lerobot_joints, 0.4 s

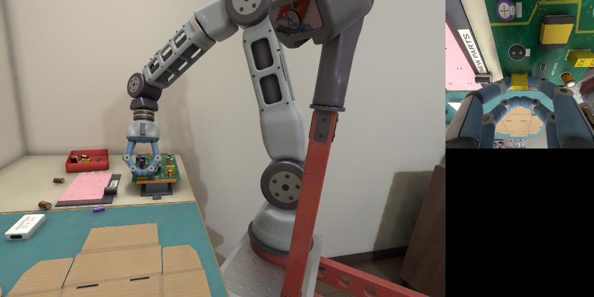R joints -5 14 116 21 64 131, 710 116 863, -25 29 -92, -74 -67 -2, 20, tips 18 -18 146, 18 18 146, -18 6 141, -18 -5 142. Torso joints 226. Base. Camera 224 591 1129, 43 -87 -26, -88 -46 8
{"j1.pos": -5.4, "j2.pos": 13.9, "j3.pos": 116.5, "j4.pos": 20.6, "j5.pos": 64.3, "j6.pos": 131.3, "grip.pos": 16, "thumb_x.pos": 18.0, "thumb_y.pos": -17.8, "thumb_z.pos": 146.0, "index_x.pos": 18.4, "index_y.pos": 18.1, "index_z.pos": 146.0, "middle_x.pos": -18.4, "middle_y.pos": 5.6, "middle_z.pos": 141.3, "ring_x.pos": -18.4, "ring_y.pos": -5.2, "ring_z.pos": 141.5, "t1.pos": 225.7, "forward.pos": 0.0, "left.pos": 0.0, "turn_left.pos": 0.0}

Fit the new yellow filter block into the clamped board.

{"j1.pos": -5.4, "j2.pos": 14.0, "j3.pos": 116.5, "j4.pos": 20.6, "j5.pos": 64.3, "j6.pos": 131.3, "grip.pos": 18, "thumb_x.pos": 18.0, "thumb_y.pos": -19.6, "thumb_z.pos": 145.4, "index_x.pos": 18.4, "index_y.pos": 19.1, "index_z.pos": 146.0, "middle_x.pos": -18.4, "middle_y.pos": 10.6, "middle_z.pos": 142.2, "ring_x.pos": -18.4, "ring_y.pos": -10.2, "ring_z.pos": 142.4, "t1.pos": 225.6, "forward.pos": 0.0, "left.pos": 0.0, "turn_left.pos": 0.0}
